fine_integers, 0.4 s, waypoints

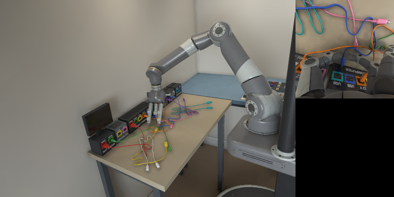R 616 48 24, -1 3 -100, -37 93 3, 11, tips 0 -20 157, 30 122 160, 0 15 158, -30 122 159. Base. Camera -143 940 653, 63 -67 -40, -76 -64 -13
61581,4805,2433,5846,-30772,-460,1105,0,-1956,15673,3034,12156,15990,0,1479,15805,-3034,12240,15875,0,0,0

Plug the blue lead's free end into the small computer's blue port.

61628,4813,395,5844,-30805,-447,1834,0,-2121,15740,3034,12456,15689,0,1989,16043,-3034,12451,15706,-12,0,0
